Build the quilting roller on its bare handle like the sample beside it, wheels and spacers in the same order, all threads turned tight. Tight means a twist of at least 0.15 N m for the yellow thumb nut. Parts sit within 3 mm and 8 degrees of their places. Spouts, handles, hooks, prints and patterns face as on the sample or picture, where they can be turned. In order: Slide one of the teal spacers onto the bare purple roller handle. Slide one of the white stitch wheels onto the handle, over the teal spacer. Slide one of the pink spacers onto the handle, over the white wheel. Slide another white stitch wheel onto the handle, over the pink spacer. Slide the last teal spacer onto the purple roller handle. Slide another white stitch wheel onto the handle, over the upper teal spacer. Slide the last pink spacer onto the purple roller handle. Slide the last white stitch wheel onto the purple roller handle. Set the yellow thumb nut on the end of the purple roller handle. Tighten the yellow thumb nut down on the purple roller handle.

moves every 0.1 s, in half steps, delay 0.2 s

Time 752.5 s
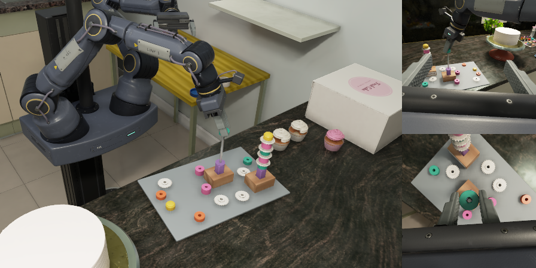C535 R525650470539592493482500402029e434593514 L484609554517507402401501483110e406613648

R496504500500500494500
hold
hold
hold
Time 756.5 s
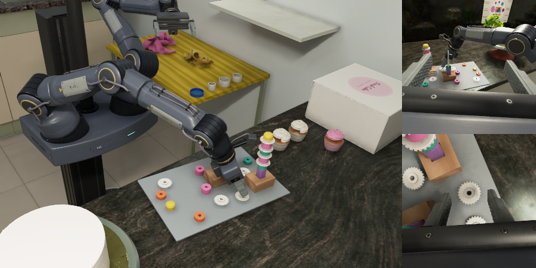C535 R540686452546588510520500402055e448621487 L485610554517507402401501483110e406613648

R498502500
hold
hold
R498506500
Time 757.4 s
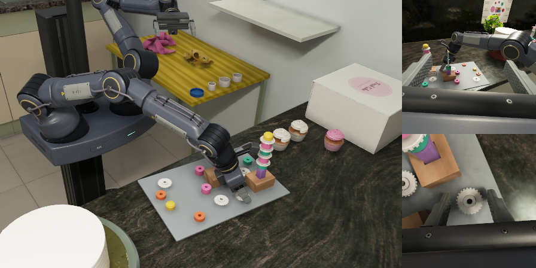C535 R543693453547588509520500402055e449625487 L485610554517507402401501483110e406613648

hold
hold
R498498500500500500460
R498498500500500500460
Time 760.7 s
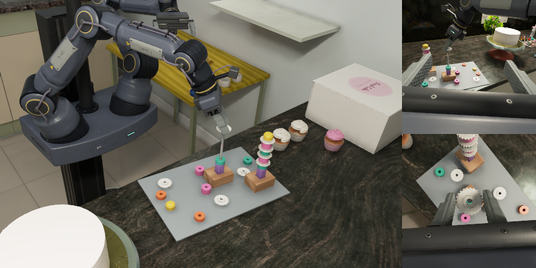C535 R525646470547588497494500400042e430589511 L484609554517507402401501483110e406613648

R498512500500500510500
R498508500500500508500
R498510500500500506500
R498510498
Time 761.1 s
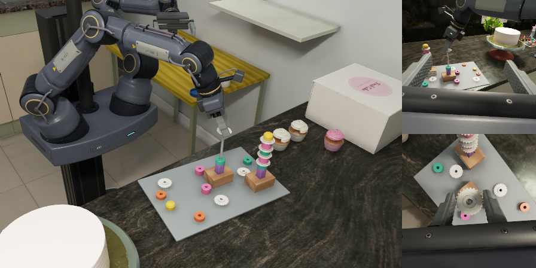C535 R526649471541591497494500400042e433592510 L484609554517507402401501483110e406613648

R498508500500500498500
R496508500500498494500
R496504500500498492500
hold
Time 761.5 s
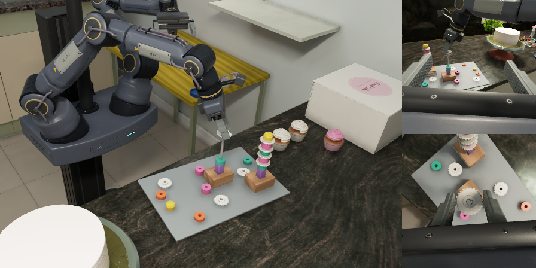C535 R526651470540592497494500400042e435594510 L484609554517507402401501483110e406613648

hold
hold
R498522500500500494500
R496546500500500488500
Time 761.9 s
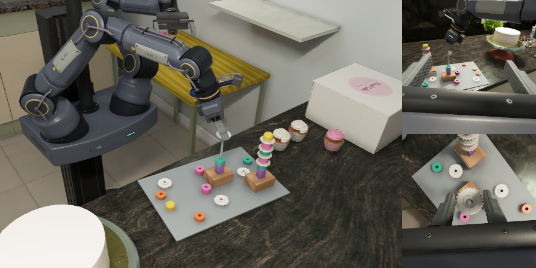C535 R526652470542591498495500400042e433592510 L484609554517507402401501483110e406613648

R496564500500502490500
R498568500
R498564498
R496554498
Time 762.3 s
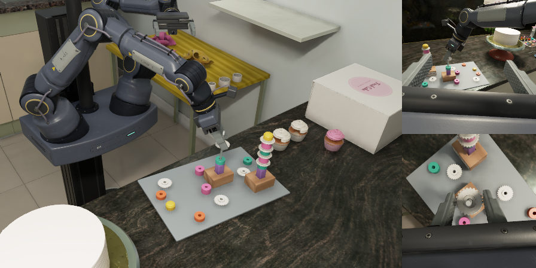C535 R526662471547588497494500400042e432591511 L484609554517507402401501483110e406613648

R496534500
R498516500
hold
R498502500
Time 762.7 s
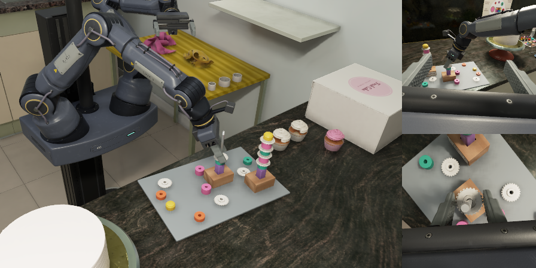C535 R526672470547588497494500400042e434594510 L484609554517507402401501483110e406613648

hold
hold
R498498500
hold
hold
hold
R498500500500500500513
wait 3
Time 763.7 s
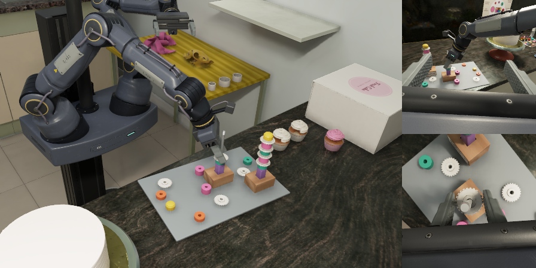C535 R526673470547588497494500400042e435594510 L484609554517507402401501483110e406613648

R498498498
hold
R494500500500502498500
R484508501500504498500
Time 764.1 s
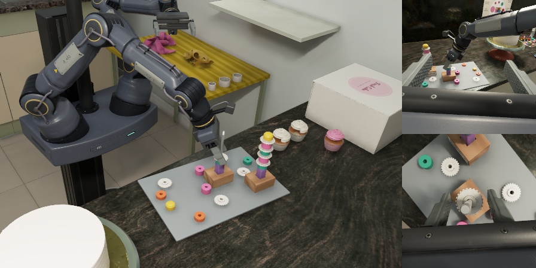C535 R526673470547588497494500400055e435594510 L484609554517507402401501483110e406613648

R472516503500510500500
R460522510500520500500
R453528516500528500500
R451530522500532500500
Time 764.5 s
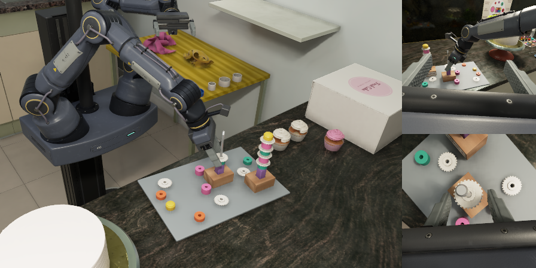C535 R522675471547588494488500401055e433592511 L484609554517507402401501483110e406613648

R457530522500532500500
R467530519500528500500
R475528515500522500500e508512550
R484524511500514500500e513516540
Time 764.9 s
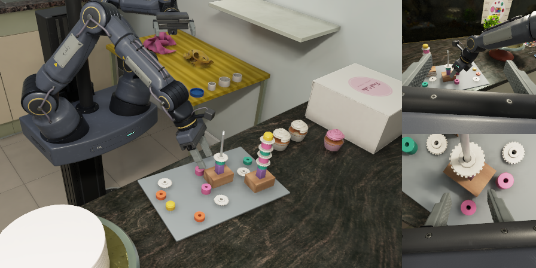C535 R512682475545588484466500406055e431590521 L484609554517507402401501483110e406613648

R494516504500508500500
hold
hold
hold
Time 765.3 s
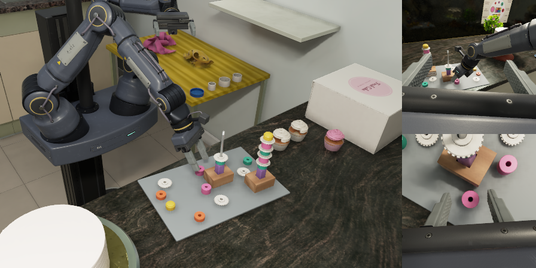C535 R510687477543588479457500410055e433592529 L484609554517507402401501483110e406613648

R498502500500500500486
R496506500
R496510498
R498510498
R498512498
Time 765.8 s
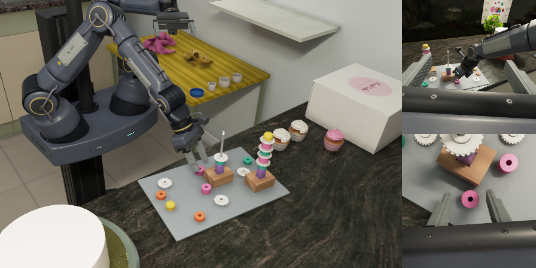C535 R510688477543588479457500410044e433592529 L484609554517507402401501483110e406613648

R498510498
R498510500
R498510500
R496510500
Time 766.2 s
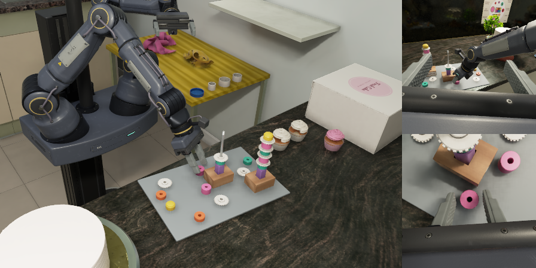C535 R510690477543588479457500410041e434593528 L484609554517507402401501483110e406613648

R498510498
R498510498
R498508500
hold
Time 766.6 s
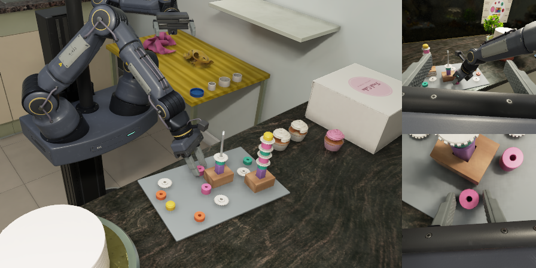C535 R510693477543588479456500410041e435594527 L484609554517507402401501483110e406613648

hold
hold
R498498498500500500460
hold
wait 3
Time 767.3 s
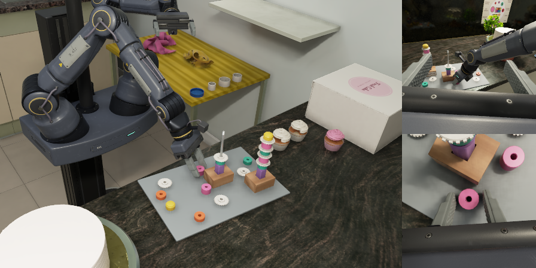C535 R510694477543588479456500410041e435594527 L484609554517507402401501483110e406613648

hold
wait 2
R498492500
R500478500500498500500
R500454500500496500500
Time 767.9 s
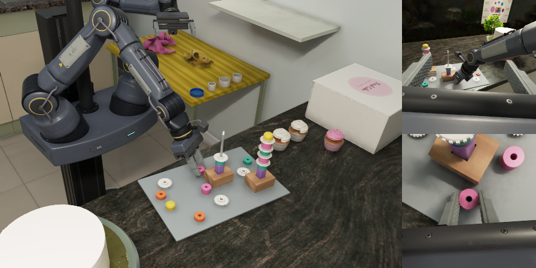C535 R510694477543588479457500410028e435594527 L484609554517507402401501483110e406613648

R498428500500496500500
R498412500500496500500
R500404498500494500500
R502402496500490500500
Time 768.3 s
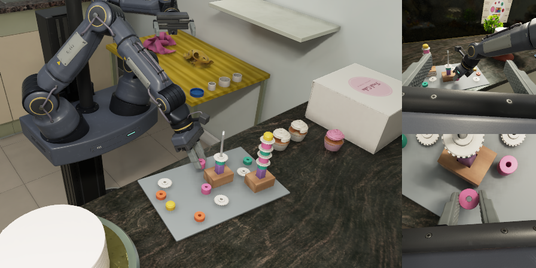C535 R510684477544588480459500409028e431591529 L484609554517507402401501483110e406613648

R506400494500490500500
R514402489500488500500
R522404487500486500500
R529418483500486500500
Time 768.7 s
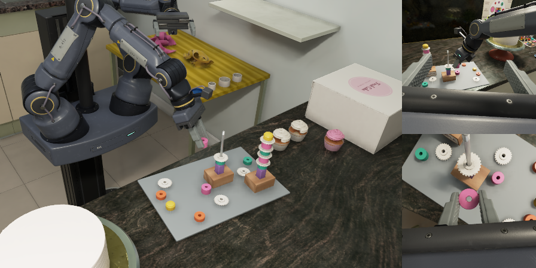C535 R511663476545588483464500407028e424586529 L484609554517507402401501483110e406613648

R539436481500486500500
R541462480500486500500
R539484483500488500500
R532502487502490498500
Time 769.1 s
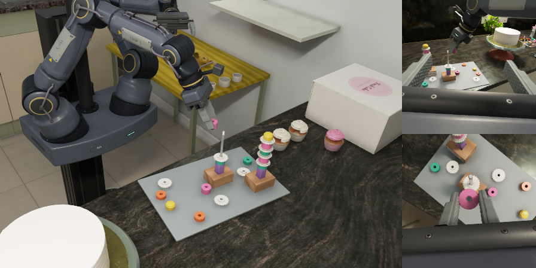C535 R517645473546588487474500403028e425586523 L484609554517507402401501483110e406613648

R518512491
R506512496500498498500
hold
R498500500
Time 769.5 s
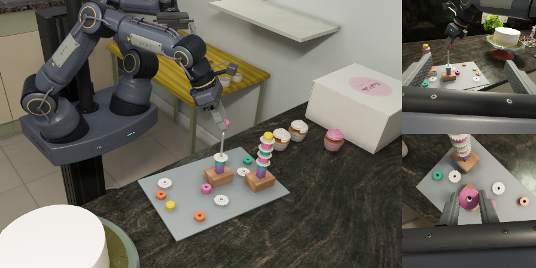C535 R524645470547588491481500402028e431590517 L484609554517507402401501483110e406613648

hold
hold
R496502500500500502500
R496506500500500504500
R498508498502500506500
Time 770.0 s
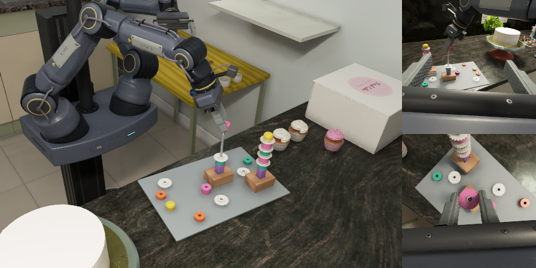C535 R525646470547588491481500402028e431590517 L484609554517507402401501483110e406613648

R498510498502500510500
R498512500502500510500
R500510500500500508500
R500508498500500504500
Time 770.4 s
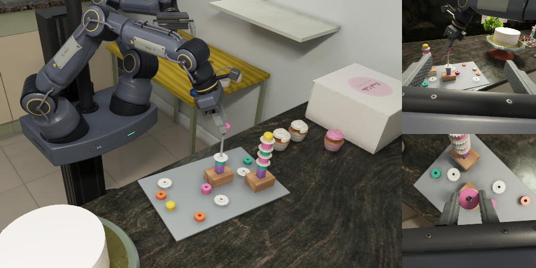C535 R525647470542590492481500402028e433592516 L484609554517507402401501483110e406613648

R498510500
R496510500500500498500
R496508500500500494500
R496504500500500492500
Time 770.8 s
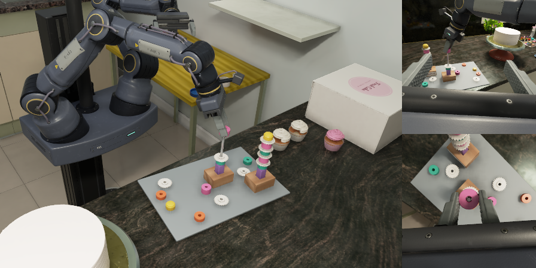C535 R525650470539592492481500402028e435594515 L484609554517507402401501483110e406613648

hold
hold
hold
R498534500498500494500
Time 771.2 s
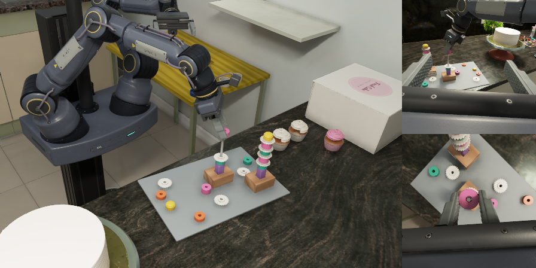C535 R525651470542590492481500402028e434592516 L484609554517507402401501483110e406613648

R496568500498500490500
R496578500498500492500
R496572500
R498548498
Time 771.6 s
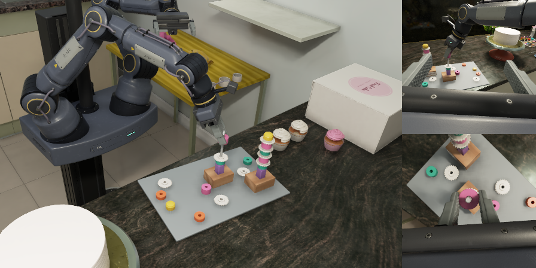C535 R525659470546589491481500402028e433592517 L484609554517507402401501483110e406613648

R498524500
hold
hold
hold
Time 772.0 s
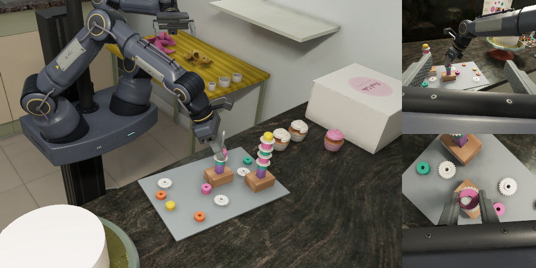C535 R525670470547588491481500402028e435594517 L484609554517507402401501483110e406613648

R498500498500500500526
hold
hold
hold
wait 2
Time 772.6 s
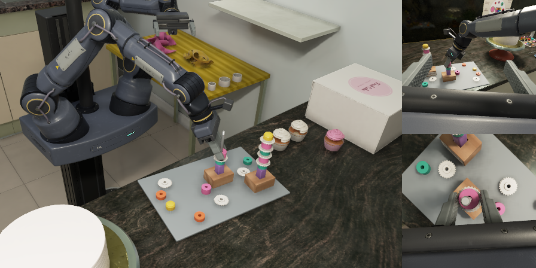C535 R525670470547588491481500402041e435594517 L484609554517507402401501483110e406613648

R494496500
R482490503
R468484503502500502500
R452480494502500504500
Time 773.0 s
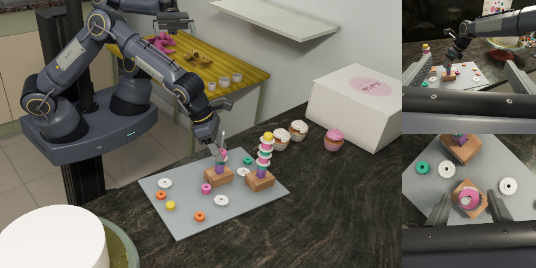C535 R524670470547588491481500402054e435594517 L484609554517507402401501483110e406613648

R445478480500500504500
R453488464500500504500
R472500451502500506500e501504476
R496518438502500506500
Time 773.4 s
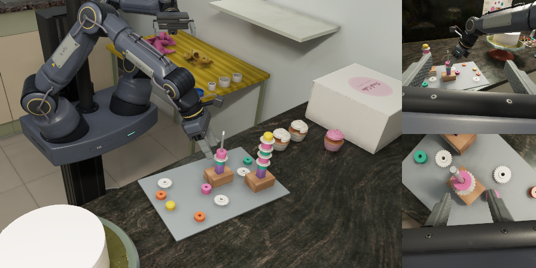C535 R516666469545589491481500402054e429588517 L484609554517507402401501483110e406613648

R518534433500500506500
R540552434500500506500
R552566444500500506500
R551574460502500504500
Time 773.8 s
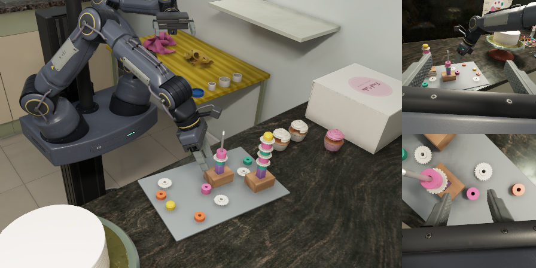C535 R514670456541591492481500402054e433593509 L484609554517507402401501483110e406613648

R539568477502500502500
R524552489
R510534498
R500514500
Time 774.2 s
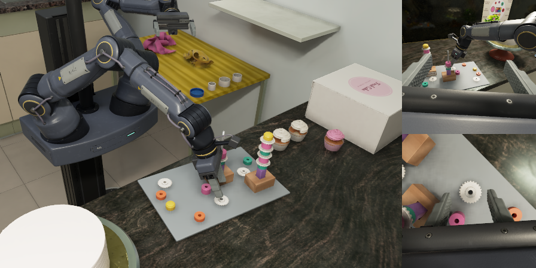C535 R525685447537592493481500402054e445609499 L484609554517507402401501483110e406613648

hold
hold
hold
hold
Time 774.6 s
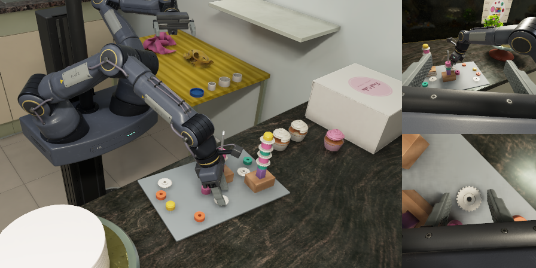C535 R526690446538592493481500402054e446612498 L484609554517507402401501483110e406613648

R498508500
R498516500
R498518500
R498514500
R498508500
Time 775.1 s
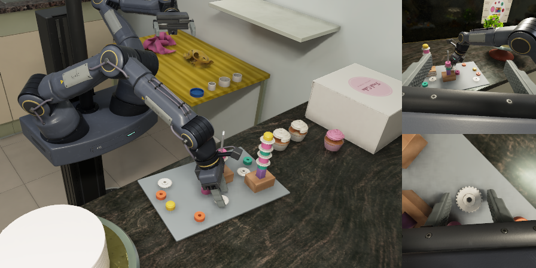C535 R526692446538592493481500402054e447612498 L484609554517507402401501483110e406613648

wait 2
R498498500500500500460
R498498500500500500460
R498498500500500500460
hold
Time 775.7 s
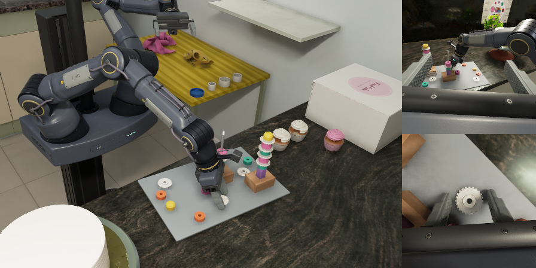C535 R526694447538592493481500402054e447613497 L484609554517507402401501483110e406613648

R496498500500500500460
R496498500500500500490
R498496500500500500490
R498484502500500500490
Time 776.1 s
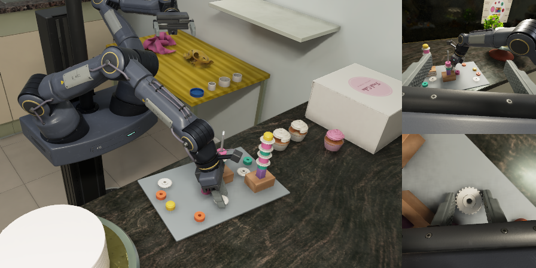C535 R526694446537592493481500402042e447614497 L484609554517507402401501483110e406613648

R498466502
R500436504
R504414506
R506400512
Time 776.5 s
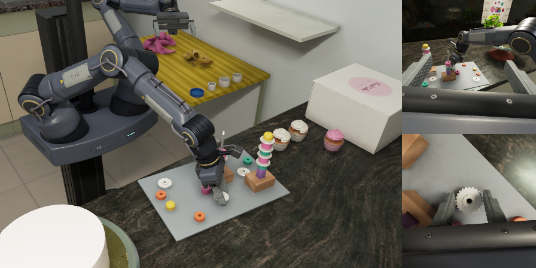C535 R527689447537592493481500402042e447612498 L484609554517507402401501483110e406613648

R509400516
R511398524
R509400530
R506404540
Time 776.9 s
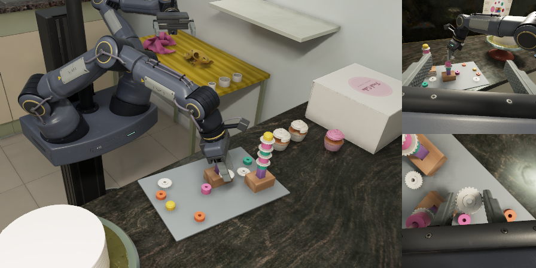C535 R529668449537592493481500402042e444607499 L484609554517507402401501483110e406613648

R502414548
R494430554
R484450555e484468547
R478472553e480464553
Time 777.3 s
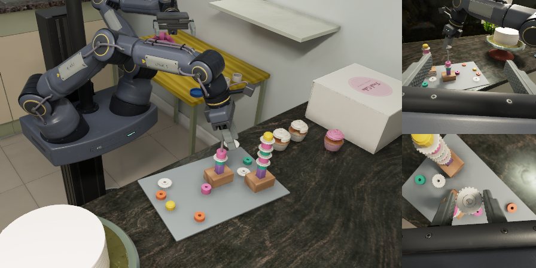C535 R530648459538592493481500402042e442603502 L484609554517507402401501483110e406613648

R476494543e476466545
R481510527e481480531
R488514512e491492516
R494510504
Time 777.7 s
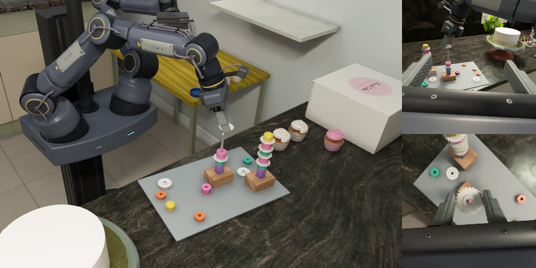C535 R526644469538592493481500402042e437596512 L484609554517507402401501483110e406613648

hold
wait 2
R498504500500500502500
R500508500500500506500
R500510498500500508500
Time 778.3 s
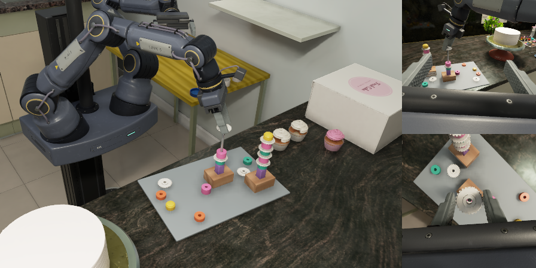C535 R525646470537592493481500402042e436595514 L484609554517507402401501483110e406613648

R500510498502500510500
R498508500502500510500
R498510500502500508500
R498510500
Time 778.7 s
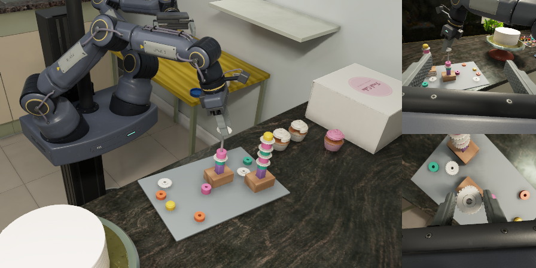C535 R526648470532595494481500402042e439598513 L484609554517507402401501483110e406613648

R498510500
R496508500500500496500
R496506500498500492500
R496502500
